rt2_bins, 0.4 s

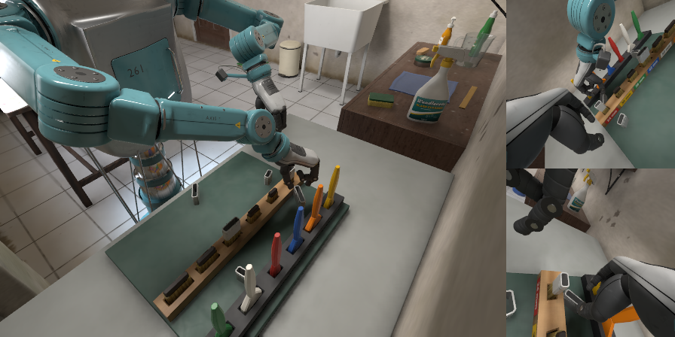R 594 -37 90, 4 4 -100, 82 57 6, 16, tips 15 25 124, 16 68 125, 7 43 74. L 474 49 157, 0 0 -100, -92 38 0, 14, tips 15 -26 124, 15 -68 125, 6 -43 74. Base. Camera 714 -502 562, -35 66 -67, 89 45 -3

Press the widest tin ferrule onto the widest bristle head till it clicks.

0 129 129 123 127 128 129 212 128 128 128 128 128 128 128 128 128 128 128 128 128 128 128 217 128 128 128 128 128 128 128 128 128 128 128 128
